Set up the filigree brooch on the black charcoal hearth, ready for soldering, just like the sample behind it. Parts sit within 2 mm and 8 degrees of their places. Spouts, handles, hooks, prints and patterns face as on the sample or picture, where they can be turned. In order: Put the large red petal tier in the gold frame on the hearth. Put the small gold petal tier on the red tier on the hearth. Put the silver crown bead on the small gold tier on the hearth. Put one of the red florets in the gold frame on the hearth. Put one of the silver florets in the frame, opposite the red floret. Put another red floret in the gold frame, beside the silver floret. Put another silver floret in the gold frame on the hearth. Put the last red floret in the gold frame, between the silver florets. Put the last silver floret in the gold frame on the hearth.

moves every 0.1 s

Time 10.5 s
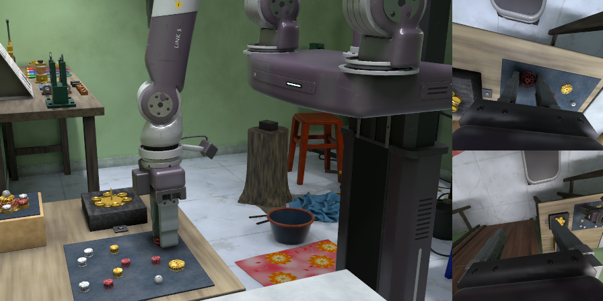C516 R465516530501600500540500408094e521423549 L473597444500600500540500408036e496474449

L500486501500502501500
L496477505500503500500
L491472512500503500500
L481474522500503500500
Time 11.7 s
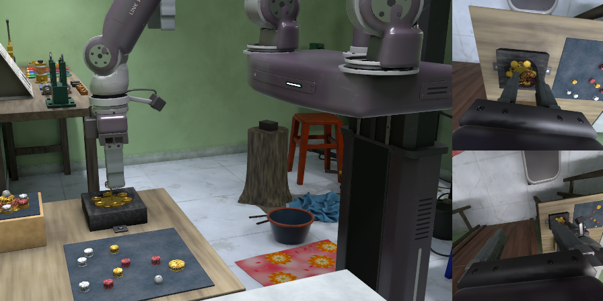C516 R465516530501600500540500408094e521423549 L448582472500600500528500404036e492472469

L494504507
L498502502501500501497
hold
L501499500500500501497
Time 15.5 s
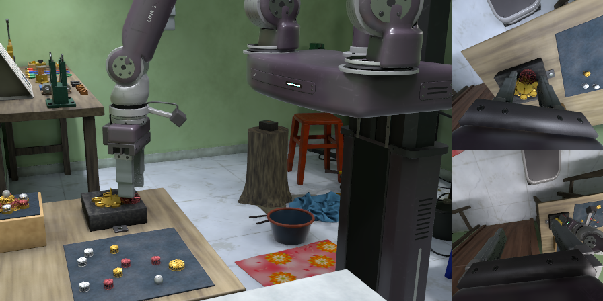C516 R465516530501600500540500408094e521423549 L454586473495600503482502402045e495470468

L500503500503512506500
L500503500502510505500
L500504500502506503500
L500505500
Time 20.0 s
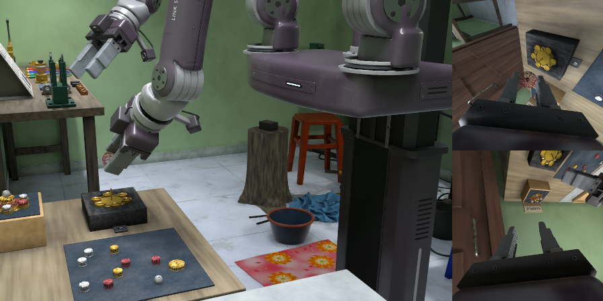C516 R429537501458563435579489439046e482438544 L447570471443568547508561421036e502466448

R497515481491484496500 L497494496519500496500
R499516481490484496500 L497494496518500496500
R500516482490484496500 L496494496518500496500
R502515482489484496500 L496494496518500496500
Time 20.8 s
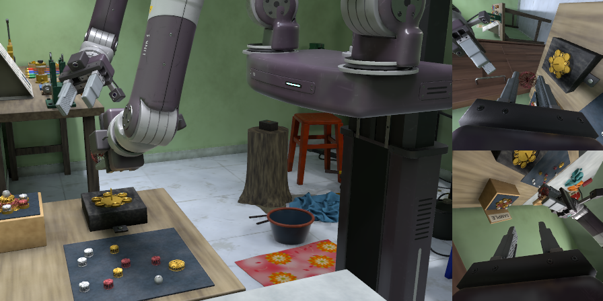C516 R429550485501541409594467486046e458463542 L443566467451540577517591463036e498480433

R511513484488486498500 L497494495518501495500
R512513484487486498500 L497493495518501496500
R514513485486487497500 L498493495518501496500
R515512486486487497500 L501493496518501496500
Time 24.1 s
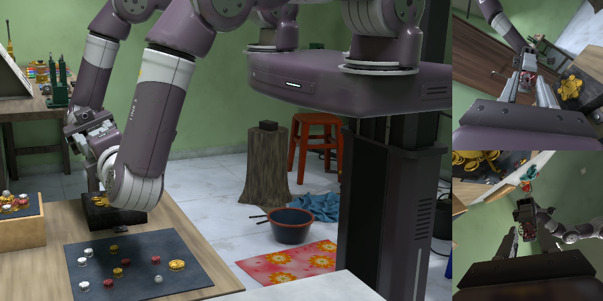C516 R446562464540498408586466538042e451500527 L445561465460500592531594514036e496500426

R501499500500500500497
hold
R501499500500500500497
hold
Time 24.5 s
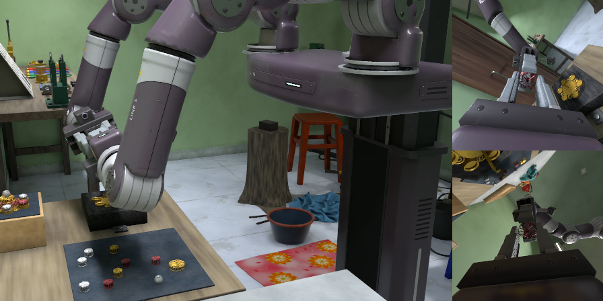C516 R446562464540498408586466538036e451500526 L445561465460500592531594514036e496500426

R501499501500500500497
hold
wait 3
L501499500500500500510
hold
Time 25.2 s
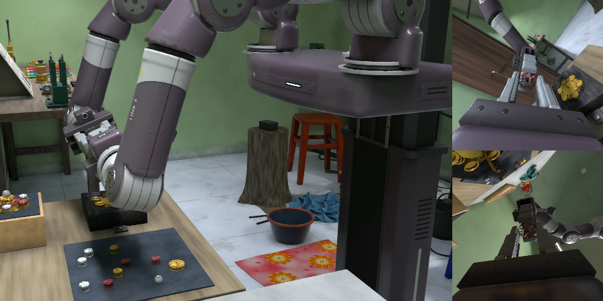C516 R446562464540498408586466538036e451500527 L445561465460500592531594514036e496500426

hold
R501499500
L502499497
L505499491
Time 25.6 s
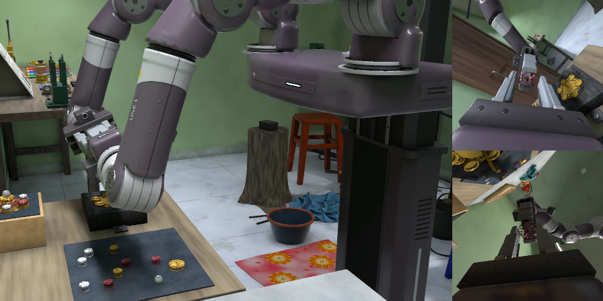C516 R446562464540498408586466538036e451500526 L445561464460500592531594514046e496500425

L507500486497499500500
L507501482493497501500
R501499501501500500500 L505501482488494502500
R501501502503501501500 L504502483484492502500
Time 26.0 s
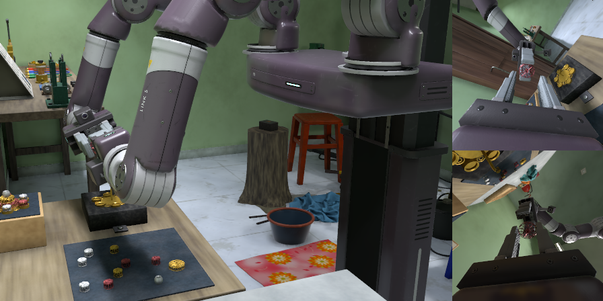C516 R446562464540499408586465538036e451500527 L447562456454510588529596504046e499496421

R501502502507503502500 L503503485482492501500
R501504503511506504500 L502503484482492501500
R500506503515508505500 L502502484482492501500
R499507504516509505500 L503502484481493501500
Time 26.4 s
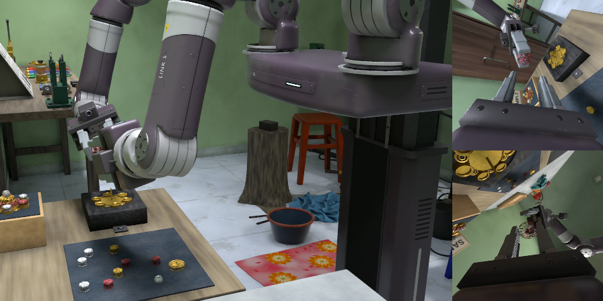C516 R446564465531517406591465524036e452492527 L448564449443531576528594483046e503484420

R500507504517509505500 L503502483481493501500
R499507504516510505500 L504503483481493501500
R499507504516511505500 L504503484481493500500
R499506504515511505500 L505503484481493500500
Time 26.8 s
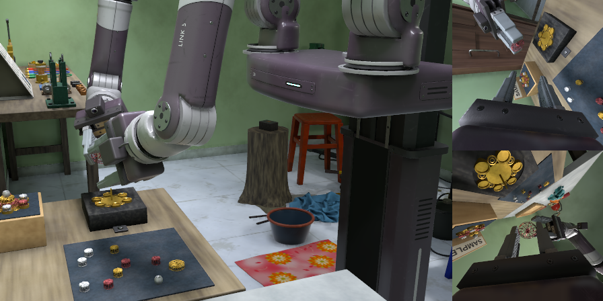C516 R446568467515540410595468502036e456480526 L449565442436549559530587460046e507474422

R499506504515512505500 L505502484481493500497
R498506504514513506500 L505502483481493500496
R498506504513513506500 L506502483481493499500
R499506504512514506500 L507502483481494499497
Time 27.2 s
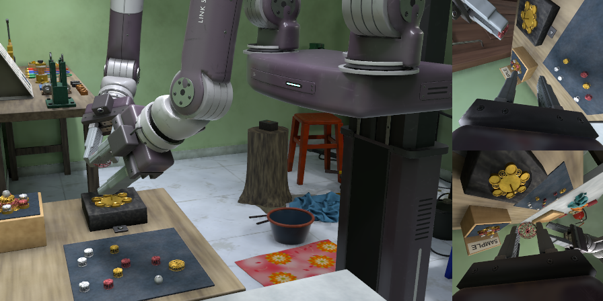C516 R444571468495558418595478479036e461471523 L451566435431562537535573442039e510466426

R498506504512515506500 L507502484481494498500
R498506504512515507500 L508502484481494498497
R498506504511515507500 L508502484481494498500
R499505503510515507500 L508502483481494497497
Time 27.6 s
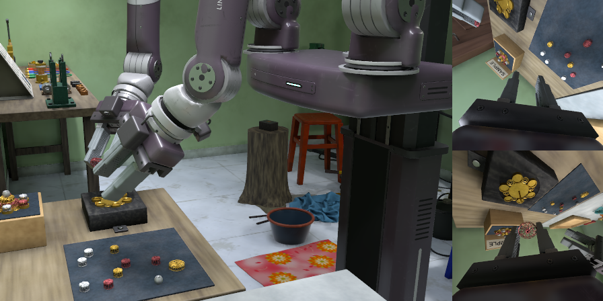C516 R443574470473569433590493456036e469466516 L454568427430571513542555427033e513462431

R498505503511515507500 L509502484481494496500
R498505504512514506500 L510502484481495495500
R500506505514512502500 L511503485482495492500
R501506504515510497500 L512503486483496490500
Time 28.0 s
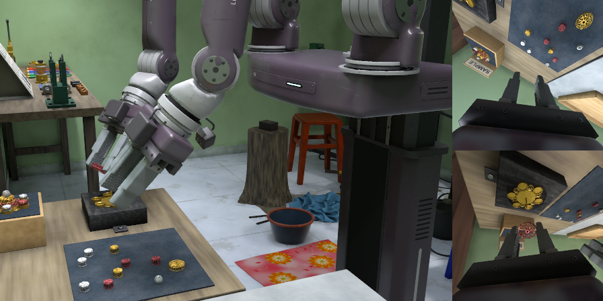C516 R443577472458578453580508441036e477464508 L458569421437577489551530420033e515460437

R502505503515507492500 L513503489486498487500e505498515
R503505503514504488500e503493494 L515504491490500484500
R504505503513503486500e498495495 L516505495495503482500e500497504
R504506504513502485500 L517506499500505482500e500498500
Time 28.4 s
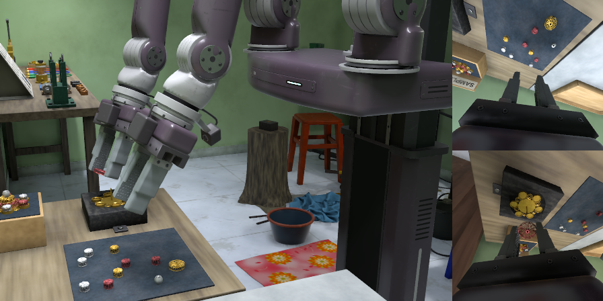C516 R444580473471592473578506437036e479461505 L465571417456587480554508416033e517458441

R505507504513502485500e498502498 L518508502502507483500e497499497
R504504504512502487500 L517505502503507484500
R504504504511502488500 L516505503504507485500
R504504505511502488500 L516505505505508484500
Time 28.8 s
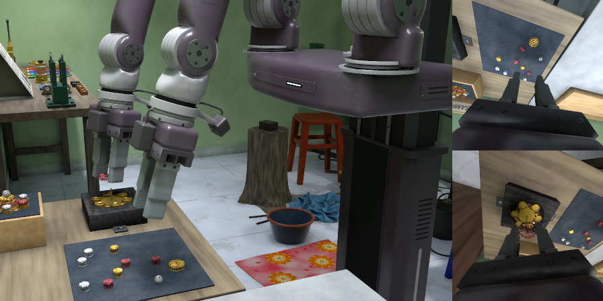C516 R445582474489599489577502436036e477463504 L471574418475596488546501411033e515457440

R504504504511502488500 L517506508506508484500
R503504503508501491500 L516506508506508485500
R503503503505500495500 L515505507506508486500
R502502503502500498500 L512503505505506489500
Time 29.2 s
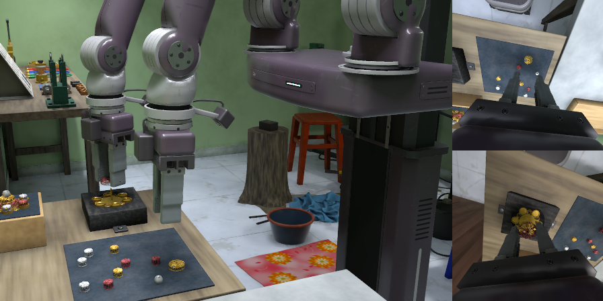C516 R446584475500600500576500435036e475468502 L478577421496600498535500406033e512459438

L507501504503503494500
L504500502501501497500
hold
hold
R501499500
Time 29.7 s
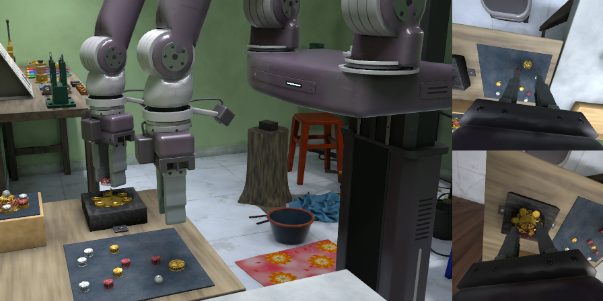C516 R446584475500600500576500435036e475468502 L479577422500600500533500406033e511460437

hold
hold
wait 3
R500499502 L500499502
hold
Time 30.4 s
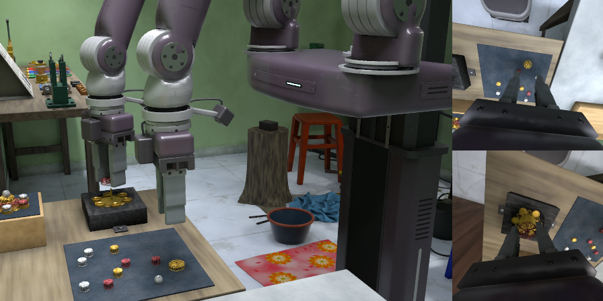C516 R446584475500600500576500435036e475468502 L479578422500600500533500406033e511460437

hold
hold
R501500501
R500501501
R500502501
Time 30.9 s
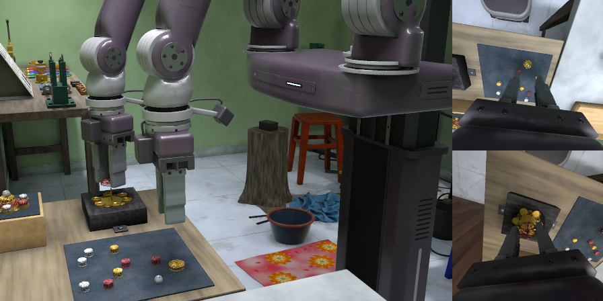C516 R446584475500600500576500435036e475468502 L479577422500600500533500406033e511460438

R500503501
R500504501
R500505501
R501505501
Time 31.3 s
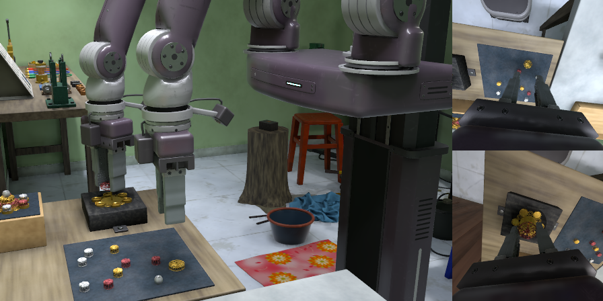C516 R446587476500600500576500435036e474470501 L479577422500600500533500406033e511460438

R501505501
R501505501
R500505501
R500505501
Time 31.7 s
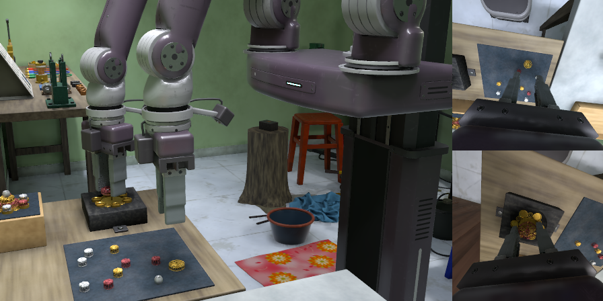C516 R446589475500600500576500435036e474472501 L479577422500600500533500406033e511460437

R500505501
R500505501
R500505501
R501504501
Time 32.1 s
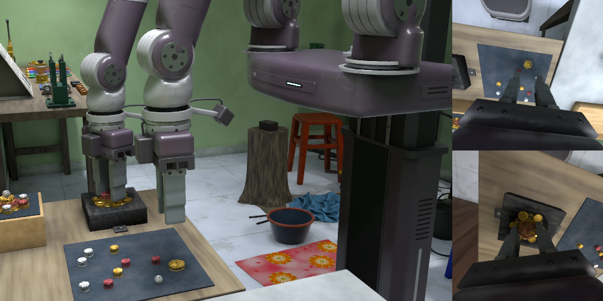C516 R446591475500600500576500435036e473474500 L479577422500600500533500406033e511460437

R501503501
hold
R500500501
hold
hold
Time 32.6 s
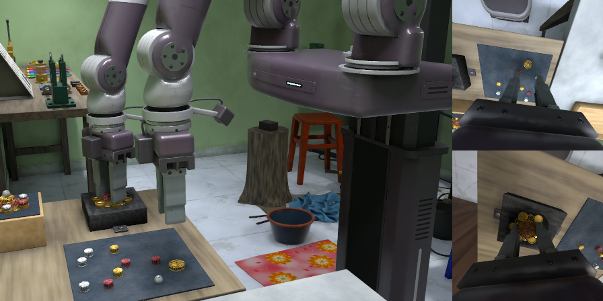C516 R446592475500600500576500435036e473475500 L479577422500600500533500406033e511460438

R500500501500500500509
hold
hold
hold
R501498501
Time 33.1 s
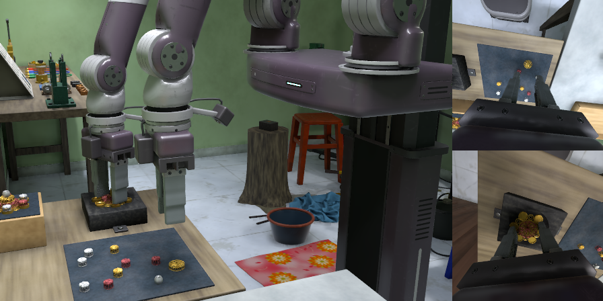C516 R446592476500600500576500435045e473475500 L479577422500600500533500406033e511460438

R501493501
R501485501
R501474503 L501499501
R500468508500501500500
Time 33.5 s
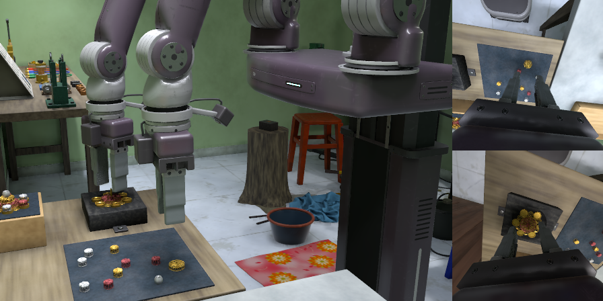C516 R446586476500600500576500435045e474470502 L479578422500600500533500406033e511460438

R498468521500503500500
R496471535500504500500
R494476546500506500500
R493479551500508500500 L501500501
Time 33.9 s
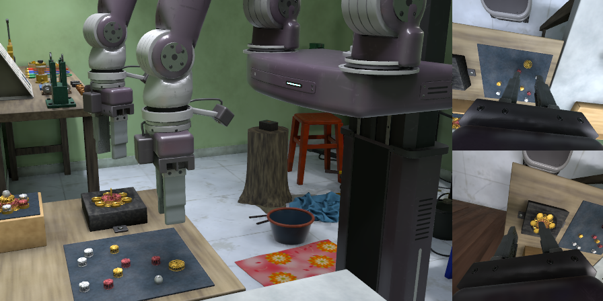C516 R444573491499600499571500430045e475458511 L479578422500600500533500406033e511460437

R494482553501509500500 L501504501
R494482553501509499500 L502511501
R493483553501509499500 L503520502
R493483553501509500500 L504525502
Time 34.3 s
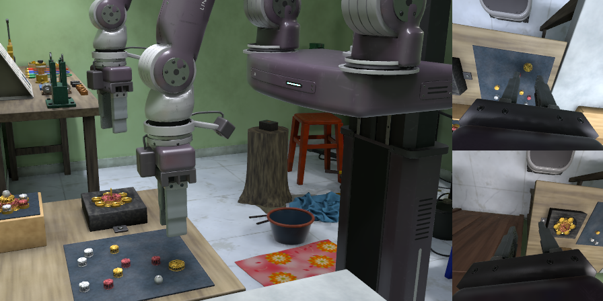C516 R441566512500600499561499421045e474449526 L479584422500600500533500406033e509464437

R494483554501509500500 L504525502
R494482553501508500500 L503521501
R494483551501508500500 L502514501
R495484547501509500500 L501508500
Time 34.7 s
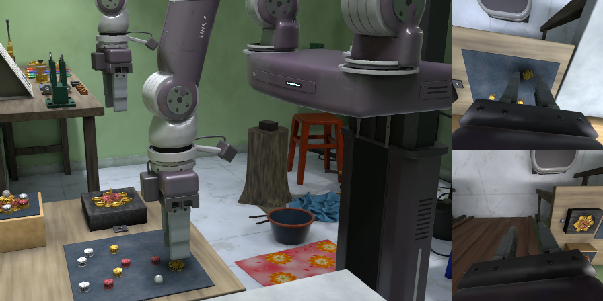C516 R438559533500600499551499414045e476443539 L480592423500600500533500406033e506471435

R496487539501509500500
R497490530501509500500
R498493521501507500500
R499495513501505500500
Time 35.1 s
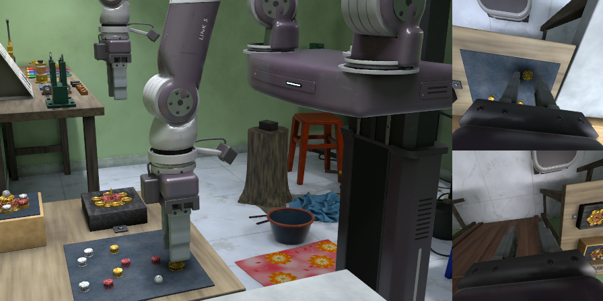C516 R437555544500600499541499409045e478441547 L480592423500600500533500406033e506472435

R500497506501503500500
hold
hold
hold
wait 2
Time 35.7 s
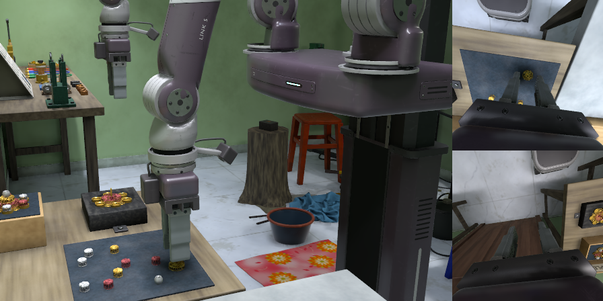C516 R437555545500600500540500408045e478441547 L480592423500600500533500406033e506472435

R501499499
hold
hold
L501500500
L501503500
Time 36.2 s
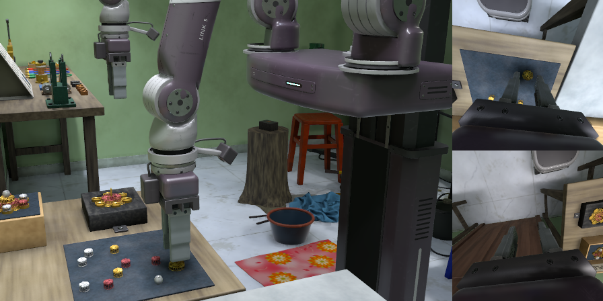C516 R437555545500600500540500408045e478441547 L480593423500600500533500406033e506472435

L500507500
L500509500
L501509500
L502507500
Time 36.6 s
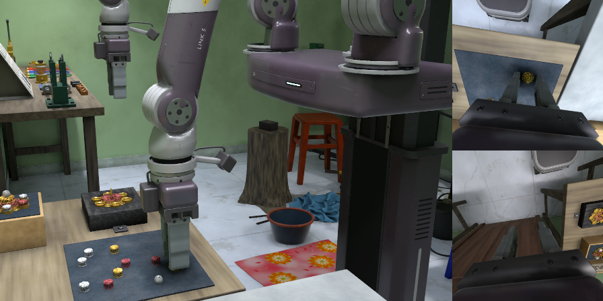C516 R437555545500600500540500408045e478441547 L480596423500600500533500406033e505475434

L501505500
hold
hold
L501499500500500500497
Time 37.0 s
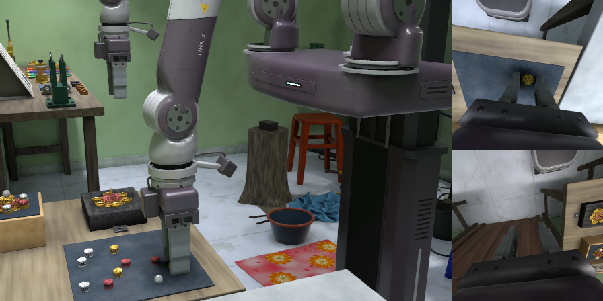C516 R437555545500600500540500408045e478441547 L480598422500600500533500406033e504476434

L501499500500500500496
L501499500500500500497
hold
L501499501500500500497
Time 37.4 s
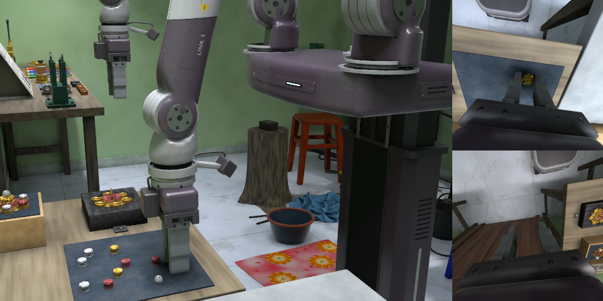C516 R437555545500600500540500408045e478441547 L480598422500600500533500406027e504476434

hold
L501499500500500501497
hold
L501500500500500500500
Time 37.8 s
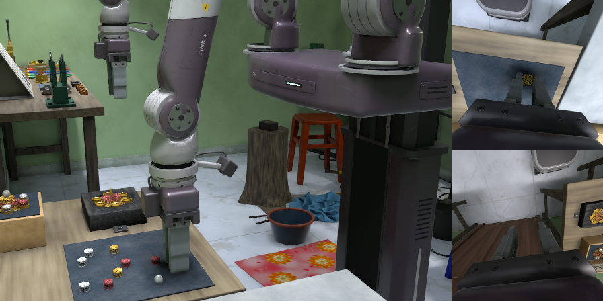C516 R437555545500600500540500408045e478441547 L480598423500600500533500406023e504476434

hold
hold
L501493500
L500486501
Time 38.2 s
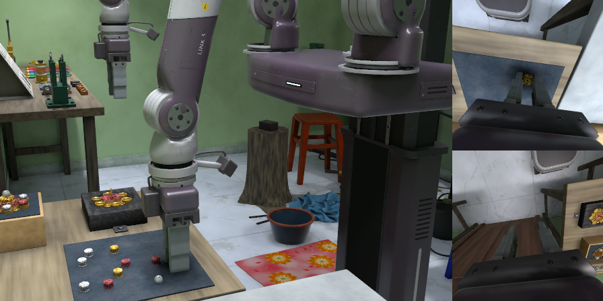C516 R437555545500600500540500408045e478441547 L480597423500600500533500406023e505475434

L497478505500498500500
L493474513500497500500
L484477524500495500500
L478484533500494500500
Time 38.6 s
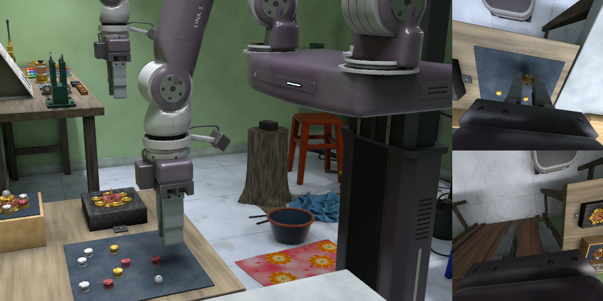C516 R437555545500600500540500408045e478441547 L477588428500600500537500407023e505468440

L473490539500493500500
L471493543500493500500
L471494544500493500500
L472494543501493500500
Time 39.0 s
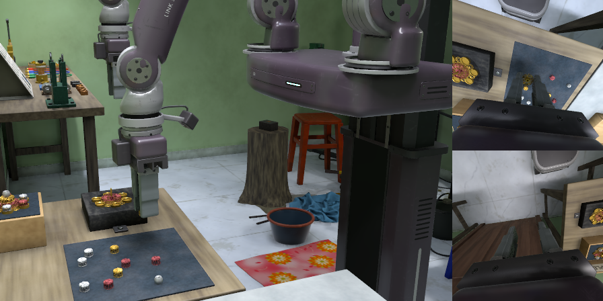C516 R437555545500600500540500408045e478441547 L465584445500600499547499412023e501467452

L472494544501493501500
L472495543501493501500
L472497541501493500500
L474499538500494500500
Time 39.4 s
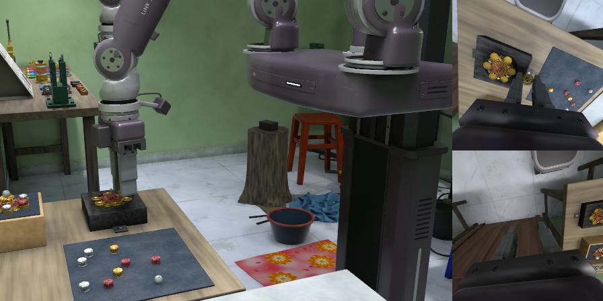C516 R437555545500600500540500408045e478441547 L453582463500600500556500417023e496471463

L479500532500495501500
L485501524501496501500
L491502515501497501500
L495503508
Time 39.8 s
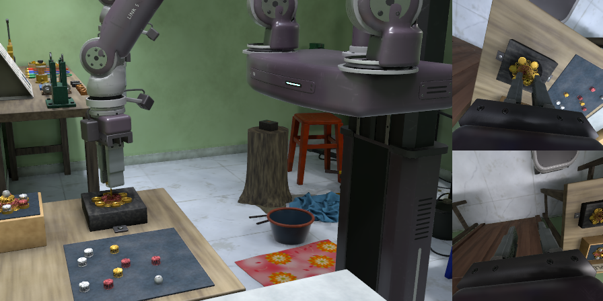C516 R437555545500600500540500408045e478441547 L445583474500600500561500421023e493475470

hold
hold
hold
L501500500
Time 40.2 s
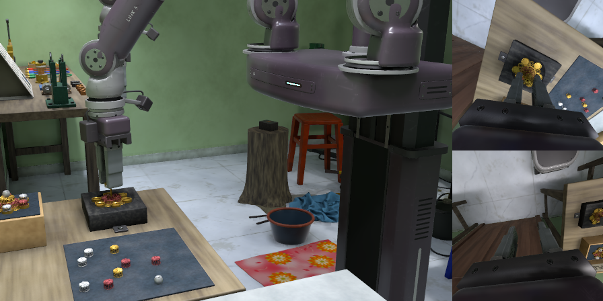C516 R437555545500600500540500408045e478441547 L445583475500600500561500421023e493476470

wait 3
L501499499
hold
L501498498
hold
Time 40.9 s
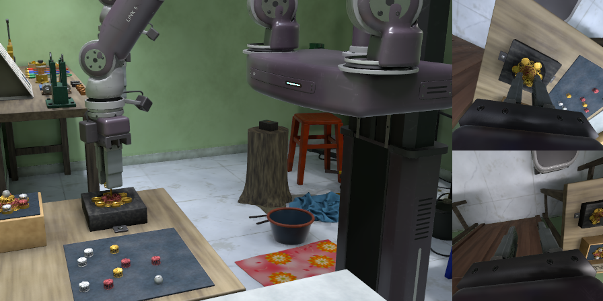C516 R437555545500600500540500408045e478441547 L445583475500600500561500421023e493476470

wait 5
L501500499
hold
L501501500
L501502500
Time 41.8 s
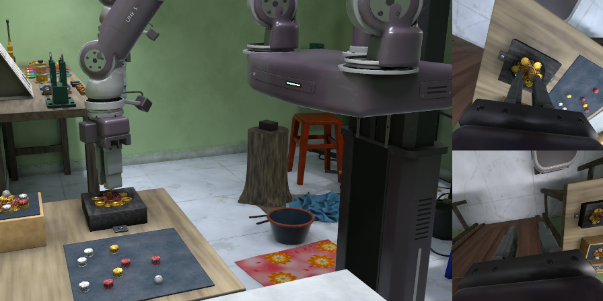C516 R437555545500600500540500408045e478441547 L445584475500600500561500421023e493476470

L501503500
L502504499
L502504499
L501504499
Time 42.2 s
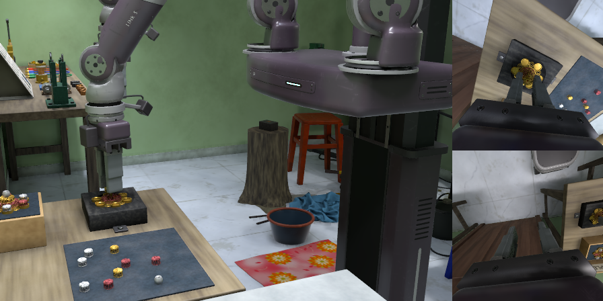C516 R437555545500600500540500408045e478441547 L445586475500600500561500421023e493478470

L501504500
L501504500
L502504500
L502503499
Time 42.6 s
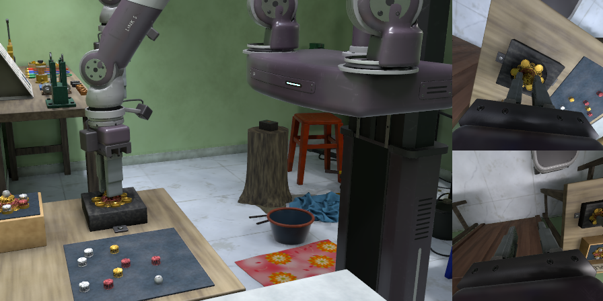C516 R437555545500600500540500408045e478441547 L445588475500600500561500421023e492479470

L501502499
L501501500
L501500500
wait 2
L501500500500500500509
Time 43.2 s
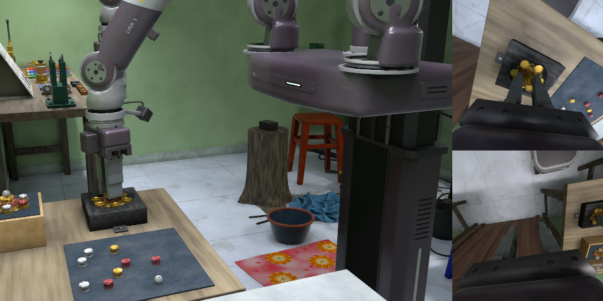C516 R437555545500600500540500408045e478441547 L445588475500600500561500421023e492480470

hold
L501500499
L501499499
L502496499500500500497
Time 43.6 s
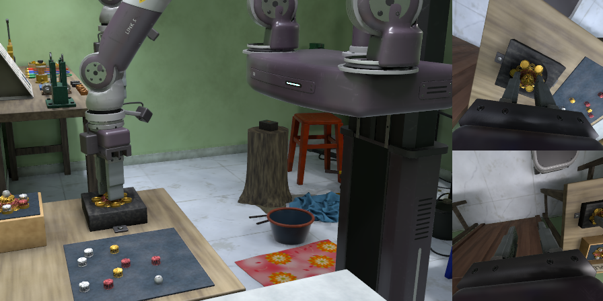C516 R437555545500600500540500408045e478441547 L445589475500600500561500421032e492480470

L502489499500500500496
L505485493500500500497
L510486481
L516490468500500500497
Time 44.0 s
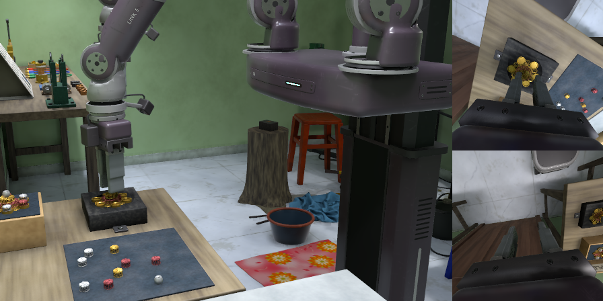C516 R437555545500600500540500408045e478441547 L447584471500600500561500421026e494475468

L521495457
L524499451500500500497
L525502449
L525503449
